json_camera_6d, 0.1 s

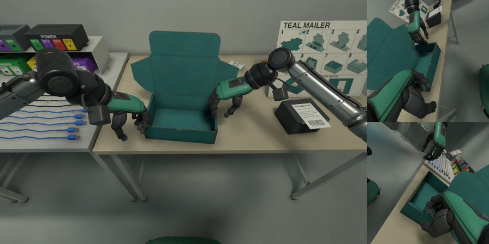R 126 -28 545, -6 64 77, -99 -11 1, 21, tips 15 29 124, 22 65 125, 4 65 126, -12 65 121, -28 67 110. L -136 28 441, -13 71 69, -74 39 -54, 35, tips 15 -22 124, 21 -72 125, 4 -72 125, -13 -73 121, -28 -74 109. Base. Head 0 42. Camera 1279, 0 -64 -77
{"right": {"position": [0.126, -0.028, 0.545], "rotation": [-0.092, 0.762, -0.640, -0.994, -0.110, 0.011], "gripper": 0.021, "thumb": [0.015, 0.029, 0.124], "index": [0.022, 0.065, 0.125], "middle": [0.004, 0.065, 0.126], "ring": [-0.012, 0.065, 0.121], "little": [-0.028, 0.067, 0.110]}, "left": {"position": [-0.136, 0.028, 0.441], "rotation": [0.655, 0.582, -0.482, -0.744, 0.388, -0.543], "gripper": 0.035, "thumb": [0.015, -0.022, 0.124], "index": [0.021, -0.072, 0.125], "middle": [0.004, -0.072, 0.125], "ring": [-0.013, -0.073, 0.121], "little": [-0.028, -0.074, 0.109]}, "base": [0.000, 0.000, 0.000], "head": [0.000, 0.734]}

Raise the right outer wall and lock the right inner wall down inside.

{"right": {"position": [0.126, -0.023, 0.550], "rotation": [-0.093, 0.763, -0.640, -0.994, -0.112, 0.011], "gripper": 0.021, "thumb": [0.016, 0.029, 0.125], "index": [0.021, 0.065, 0.125], "middle": [0.004, 0.065, 0.125], "ring": [-0.012, 0.064, 0.121], "little": [-0.028, 0.067, 0.110]}, "left": {"position": [-0.136, 0.028, 0.441], "rotation": [0.655, 0.582, -0.482, -0.744, 0.388, -0.543], "gripper": 0.035, "thumb": [0.015, -0.022, 0.124], "index": [0.021, -0.071, 0.125], "middle": [0.004, -0.072, 0.125], "ring": [-0.013, -0.073, 0.121], "little": [-0.028, -0.074, 0.109]}, "base": [0.000, 0.000, 0.000], "head": [0.002, 0.734]}
